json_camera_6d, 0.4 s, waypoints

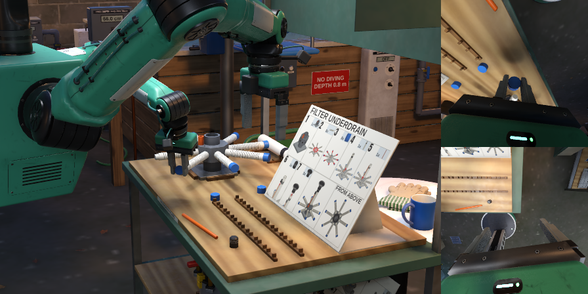R 89 -40 1361, 0 96 28, 53 24 -82, 110. L -118 67 1867, 5 85 53, -94 -14 31, 26. Base. Camera 698, -1 -96 -28
{"right": {"position": [0.089, -0.040, 1.361], "rotation": [0.848, -0.152, 0.507, 0.529, 0.236, -0.815], "gripper": 0.110}, "left": {"position": [-0.118, 0.067, 1.867], "rotation": [-0.336, 0.511, -0.791, -0.940, -0.137, 0.312], "gripper": 0.026}, "base": [0.000, 0.000, 0.000]}

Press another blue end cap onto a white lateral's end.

{"right": {"position": [0.089, -0.040, 1.361], "rotation": [0.848, -0.151, 0.507, 0.529, 0.236, -0.815], "gripper": 0.110}, "left": {"position": [-0.124, 0.071, 1.905], "rotation": [-0.311, 0.788, -0.531, -0.922, -0.115, 0.370], "gripper": 0.000}, "base": [0.000, 0.000, 0.000]}
